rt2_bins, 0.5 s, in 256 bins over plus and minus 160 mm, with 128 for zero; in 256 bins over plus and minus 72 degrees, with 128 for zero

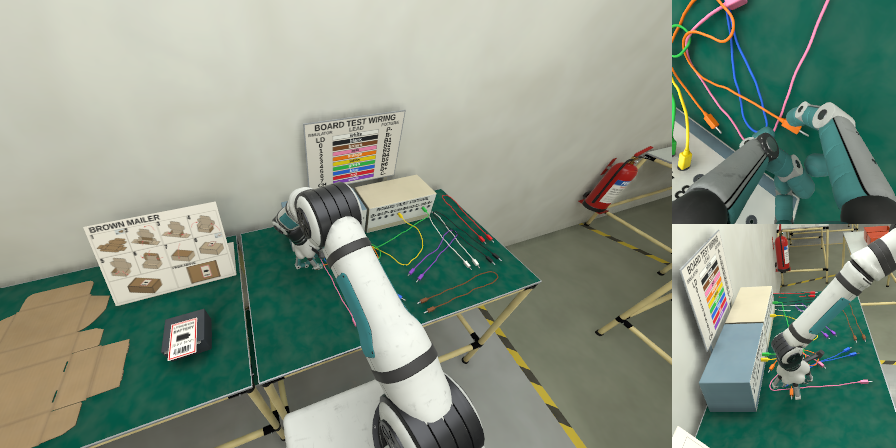R 665 8 920, -4 -39 -92, 47 81 -36, 39, tips 0 28 99, 17 -6 146, 16 22 109, -16 22 108, -18 -5 146. Base. Camera 22 161 1731, 69 -24 -68, -32 -95 0

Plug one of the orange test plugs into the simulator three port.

0 114 123 117 147 128 33 191 128 128 128 128 128 128 128 128 128 128 128 128 128 128 128 128 128 128
